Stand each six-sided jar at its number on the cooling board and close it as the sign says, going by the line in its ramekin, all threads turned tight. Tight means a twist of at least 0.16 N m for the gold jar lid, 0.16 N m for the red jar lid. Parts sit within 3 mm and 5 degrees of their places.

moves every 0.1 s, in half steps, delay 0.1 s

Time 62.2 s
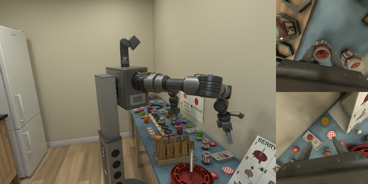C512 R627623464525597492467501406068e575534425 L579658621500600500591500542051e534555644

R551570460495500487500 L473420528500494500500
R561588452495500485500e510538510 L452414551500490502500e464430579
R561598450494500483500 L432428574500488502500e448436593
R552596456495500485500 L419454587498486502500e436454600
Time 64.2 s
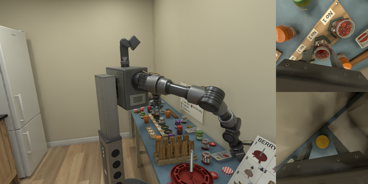C512 R646660449540590486467500406068e583551434 L542649661500600500577500564051e500544687

R496530501 L500528498
R498520502 L500522500
R500510500 L500510500500498500500
R500502500
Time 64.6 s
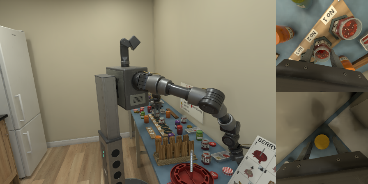C512 R646666450540591486467500406068e584554437 L542655661500600500577500564052e501548686

hold
hold
R500500500500500500468 L500500500500502500517
hold
L500500500500500500500
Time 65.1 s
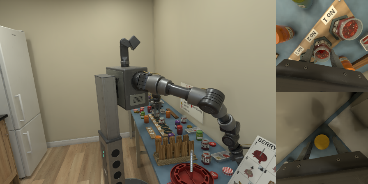C512 R646666449540591486467500406068e584554437 L542655661500600500577500564052e501548686

hold
hold
hold
hold
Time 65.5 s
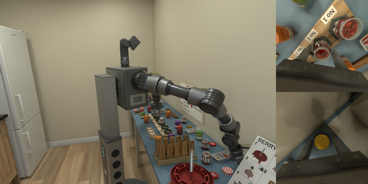C512 R646666449540591486467500406066e584554437 L542655661500600500577500564068e501548686

hold
R500494500 L498494500
R499470504 L500470500
R492444512500494500500 L497440503
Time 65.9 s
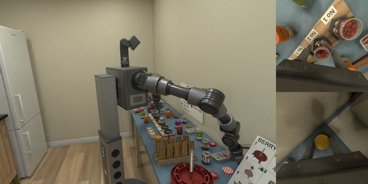C512 R645665450540591486467500406048e583553436 L542654661500600500577500564068e501546686

R478426540500478500500e488478480 L480420523e468440523
R464420569500462500500e474456463 L460416550e440434535
R452430592502448500500e475464469 L439446577e417456542
R444446608502440500500 L422484595e405482543
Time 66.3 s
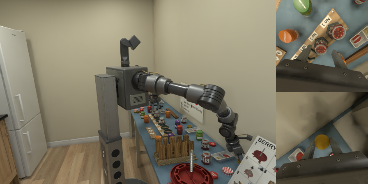C512 R642652458542590492481500402048e580546430 L539639666500600500577500564068e494537691

R441460617500436500500 L418508604
R440470619500436502500 L418514604e393518535
R437480618500434502500 L418518602
R437484618502434500500 L418518602
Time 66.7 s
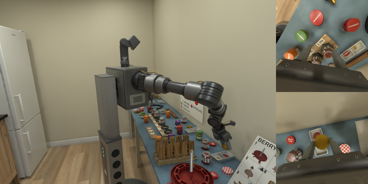C512 R630642481541590511526500403048e577543427 L522639687500600500577500564068e472536700

R436486618502434500500 L418520602
R435488616500434502500e535500539 L420524601
R434490619500434502500e544496554 L420526601
R434492619500434502500e548498563 L422530601e449520501
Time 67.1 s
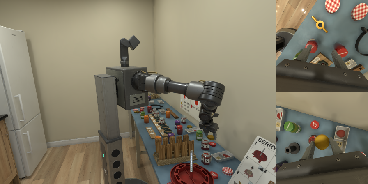C512 R616639506531590529568500427048e583543433 L504643708500600500577500564068e455539703

R433492617500434500500e548500571 L423536597e464526502
R433490615500434500500e549502584 L429542589
R432490613500434502500e548498592 L447546569
R432490613500434502500e547496602 L463550547
